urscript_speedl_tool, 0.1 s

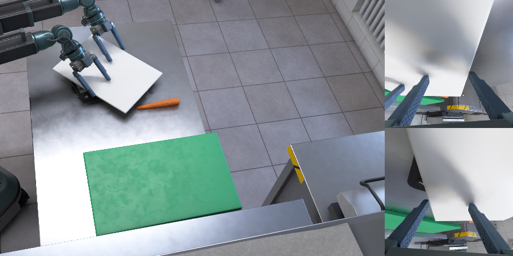R -164 1415 1141, 58 76 -29, 53 -8 84, 80. L -121 1415 1316, 52 76 -38, 50 8 86, 80. Camera 1473, 11 82 56, 99 -13 0

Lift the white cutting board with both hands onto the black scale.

speedl(in_tool([0.009, 0.000, 0.014, 0.00, 0.00, 0.00]), a=5) # right
rq_move(0) # right
speedl(in_tool([0.010, 0.003, 0.014, 0.00, 0.00, 0.00]), a=5) # left
rq_move(0) # left
